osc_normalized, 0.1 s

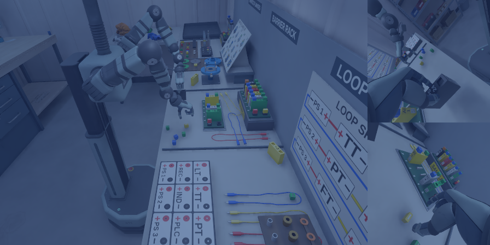R 439 -57 90, 0 0 -100, 95 31 1, 37, tips 13 6 105, 13 73 105, 6 37 62, -8 34 55. L 385 203 106, 0 0 -100, -7 100 0, 10, tips 13 -22 104, 13 -52 105, 6 -37 57, -8 -34 51. Base. Camera 508 -1075 796, -7 80 -59, 100 4 -7

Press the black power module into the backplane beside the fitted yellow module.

[-0.001, -0.001, -0.005, 0.000, 0.000, 0.000, 0.09, 0.000, 0.000, 0.000, 0.000, 0.000, 0.000, 0.000, 0.000, 0.000, 0.000, 0.000, 0.000, 0.113, 0.002, 0.066, -0.001, 0.000, -0.013, 1.00, 0.000, 0.000, 0.000, 0.000, 0.000, 0.000, 0.000, 0.000, -0.010, 0.000, 0.000, -0.008, 0.000, 0.000, 0.000]
